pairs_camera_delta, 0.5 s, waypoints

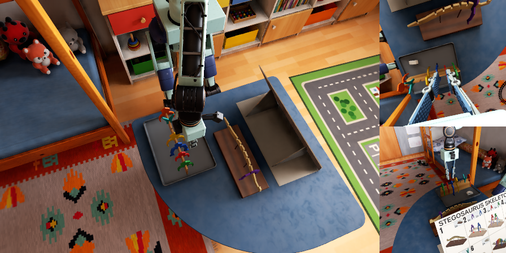R 1 49 796, 0 42 91, 35 85 -39, 22. Base. Camera 949, 0 -41 -91

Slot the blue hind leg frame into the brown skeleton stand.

position x=-46 y=-5 z=+32 rotation rx=+0.1 ry=+0.2 rz=+0.5
